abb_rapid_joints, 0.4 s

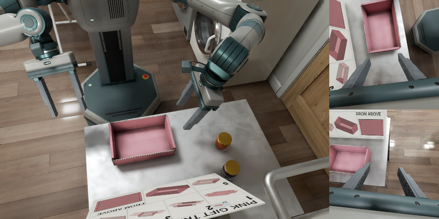R joints 94 45 -74 131 -112 93 88, 593 -167 187, 59 9 -80, -4 -99 -14, 80. L joints 93 36 -72 82 -78 97 -44, 679 184 176, -1 -31 -95, -100 5 0, 80. Torso joints 551. Base. Camera 1028 -6 804, -51 18 -84, 24 97 6
T_ROB_R: MoveAbsJ [94.1,44.7,-74.3,131.3,-111.9,93.4,88.4], vmax, fine, tool0;
T_ROB_R: g_MoveTo 80.0;
T_ROB_L: MoveAbsJ [92.6,36.3,-72.0,82.1,-78.0,96.8,-44.1], vmax, fine, tool0;
T_ROB_L: g_MoveTo 80.3;
Set_torso [550.6];
Set_base [0.0,0.0,0.0];

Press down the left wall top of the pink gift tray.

T_ROB_L: MoveAbsJ [92.2,37.2,-70.9,82.0,-76.6,96.5,-44.8], vmax, fine, tool0;
Set_base [0.0,0.1,0.0];
